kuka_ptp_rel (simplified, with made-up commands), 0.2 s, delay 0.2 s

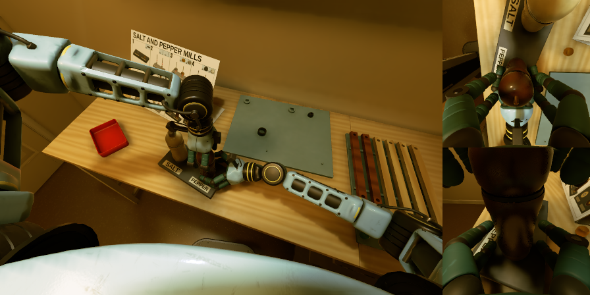R joints 31 36 -73 102 95 -22 31, 376 86 54, 12 92 -37, 99 -13 -1, 66, tips 19 -41 131, 19 41 131, -19 41 131, -19 -41 131. L joints 107 35 -115 120 -85 70 74, 375 92 149, -1 0 -100, 99 -13 -1, 58, tips 19 37 131, 19 -37 131, -19 -37 131, -19 37 131. Torso joints 782. Base. Camera 123 10 608, 53 7 -85, 13 -99 0

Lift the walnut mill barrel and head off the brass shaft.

R: PTP_REL {A1 0.02, A2 -0.02, A3 -0.03, A4 -0.02, A5 -0.05, A6 0.01, A7 0.06}
R: GRIP(65.9)
L: PTP_REL {A1 -0.19, A2 -0.03, A3 -0.14, A4 0.03, A5 -0.28, A6 -0.16, A7 0.14}
L: GRIP(58.2)
